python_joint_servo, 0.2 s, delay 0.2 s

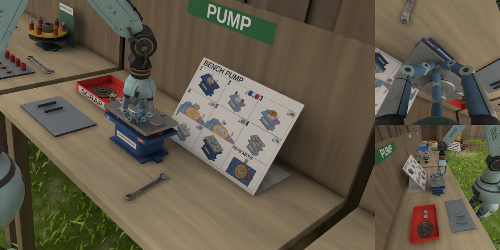R joints 21 14 117 12 41 -132, 400 -134 144, 8 6 -100, -22 97 4, 14, tips 0 -15 147, 13 8 147, -13 5 146. Torso joints 288. Base. Camera -324 -1022 758, 64 60 -48, 73 -68 12
arm.servo_j([0.370, 0.244, 2.035, 0.202, 0.708, -2.310])
arm.gripper.move(0.014)
arm.move_thumb(0.000, -0.015, 0.147)
arm.move_index(0.013, 0.008, 0.147)
arm.move_middle(-0.013, 0.005, 0.146)
torso.move(0.288)
base.move(0.000, 0.000, 0.000)

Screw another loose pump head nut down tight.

arm.servo_j([0.365, 0.248, 2.038, 0.191, 0.701, -2.154])
arm.gripper.move(0.000)
arm.move_thumb(0.000, -0.010, 0.147)
arm.move_index(0.009, 0.006, 0.146)
arm.move_middle(-0.009, 0.005, 0.146)
